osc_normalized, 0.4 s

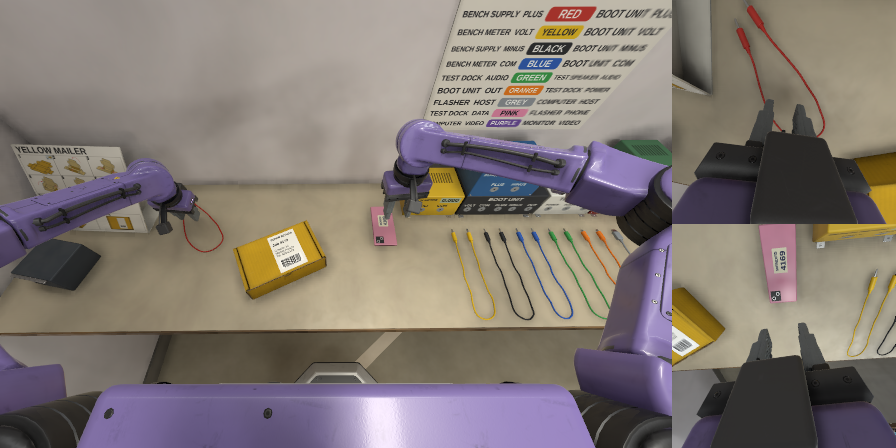R 504 -152 174, 0 0 -100, 11 -99 0, 40. L 564 432 77, 24 13 -96, -2 -99 -14, 30. Base. Head 0 56. Camera 121 0 687, 56 0 -83, 0 -100 0

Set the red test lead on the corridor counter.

[0.000, 0.000, 0.000, 0.000, 0.000, 0.000, 0.15, -0.324, -0.126, -0.043, -0.036, 0.262, -0.678, 0.37, 0.000, 0.000, 0.000, 0.000, 0.000]
